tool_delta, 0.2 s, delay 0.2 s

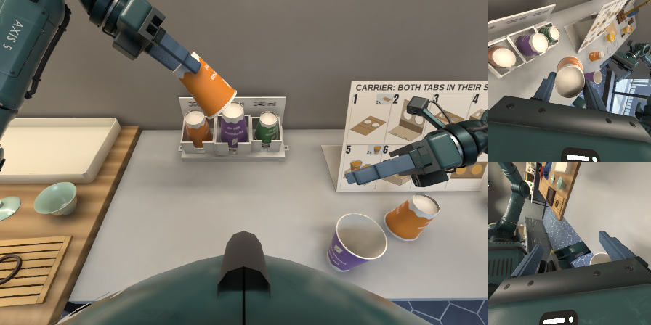R 194 309 239, -90 43 -8, 32 76 57, 107. L -107 203 414, 70 71 6, 56 -50 -66, 51. Base. Head 0 49. Camera 553, 0 75 66, 100 0 0

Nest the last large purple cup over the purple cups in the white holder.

R471507498488480475500 L516450502523487525499 B500500500 E500500
